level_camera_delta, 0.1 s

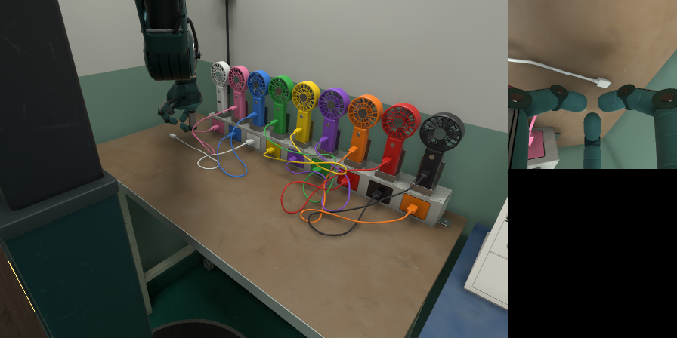R -223 379 914, -30 90 31, -62 -44 65, 15, tips 0 -15 136, 14 8 136, -14 8 136. Base. Camera 439, 1 50 86, 100 -1 0

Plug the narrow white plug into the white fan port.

R500500500500500500497t500509508i500500500m500500500 B500500500
